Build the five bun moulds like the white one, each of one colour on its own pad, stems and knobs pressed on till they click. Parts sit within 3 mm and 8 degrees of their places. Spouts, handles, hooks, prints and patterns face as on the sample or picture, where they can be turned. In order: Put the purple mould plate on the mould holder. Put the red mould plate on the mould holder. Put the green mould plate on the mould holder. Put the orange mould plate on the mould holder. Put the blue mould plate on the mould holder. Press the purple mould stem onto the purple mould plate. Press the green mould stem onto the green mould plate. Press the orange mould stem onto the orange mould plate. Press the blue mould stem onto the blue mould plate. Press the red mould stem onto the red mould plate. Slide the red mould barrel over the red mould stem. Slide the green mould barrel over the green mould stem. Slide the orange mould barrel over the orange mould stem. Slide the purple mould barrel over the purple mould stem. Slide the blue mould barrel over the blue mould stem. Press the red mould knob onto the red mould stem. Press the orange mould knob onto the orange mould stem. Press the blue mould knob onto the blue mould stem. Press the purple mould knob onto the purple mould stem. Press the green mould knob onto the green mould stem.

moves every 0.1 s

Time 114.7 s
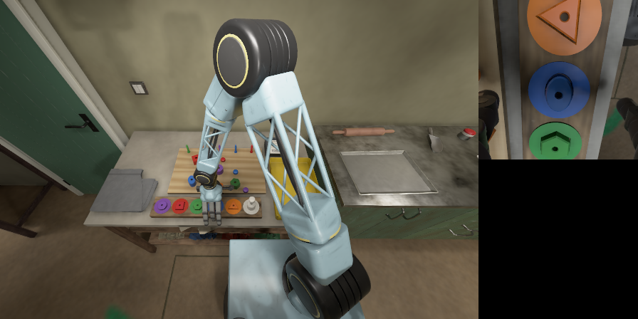C551 R467710352501600500499500400138t500418680i530605671m500580681r470605671e505533337

Rt500489496i500519487r500516489
Ri500509493r500510493
Ri500504496r500507494
R500499504500501500500t500502499i500502498m500497500r500504497
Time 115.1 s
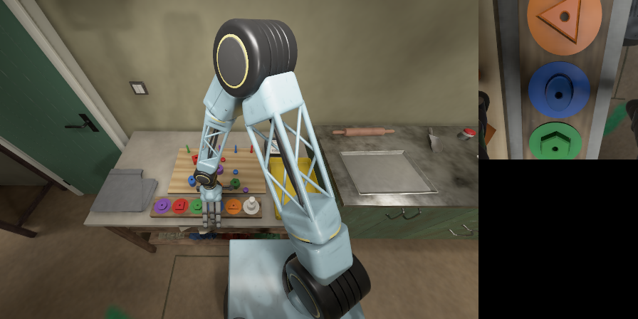C551 R467710352501600500499500400152t500408676i530624658m500590678r470623659e505533337

R500498511500504500500t500506499m500493500r500501499
R500497522500509501500t500509500m500491500
R500496534499513501500t500509499m500490499
R501495542498516501500t500510500m500490500
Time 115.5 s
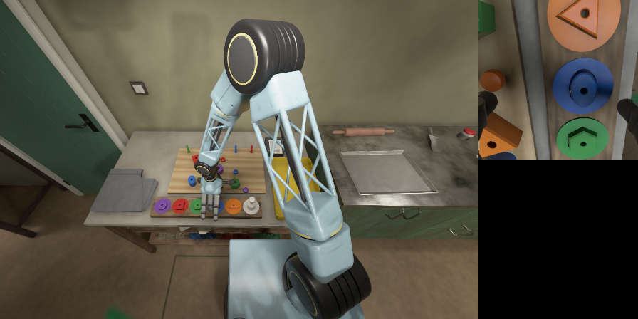C551 R467709363500600499484499401135t500419676i530625657m500578678r470623659e510534341

R501495546498518501500t500508500m500490500
R500494547499518501500t500507500m500490500
R500494547499518501500t500506500m500489500
R500494547499518501500t500506499m500489500
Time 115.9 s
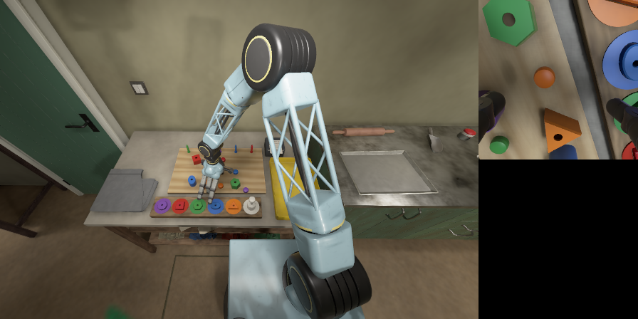C551 R467706383498600496459496409114t500428677i530625657m500565678r470623659e518538349

R500495547499518501500t500507499m500489500
R500495547499518501500t500508500m500489500
R500494547499519502500t500508500m500489500
R500495547499519502500t500509500m500489500e505513512
